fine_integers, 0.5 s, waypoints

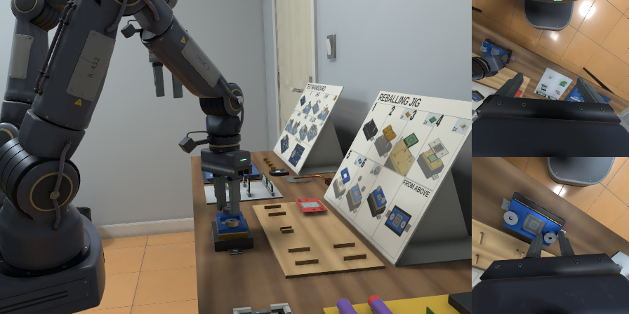R 422 -179 59, 0 0 -100, -21 98 0, 32. L 396 48 294, 0 0 -100, 0 100 0, 110. Camera -1 -1025 349, 46 87 -19, 88 -48 -6
42219,-17908,5860,3333,-31206,-27,3210,39616,4772,29390,-1,-31397,-12,11000

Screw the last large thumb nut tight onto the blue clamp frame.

42192,-17885,5770,20210,-23990,-30,3210,39610,4776,29389,0,-31406,-14,11000
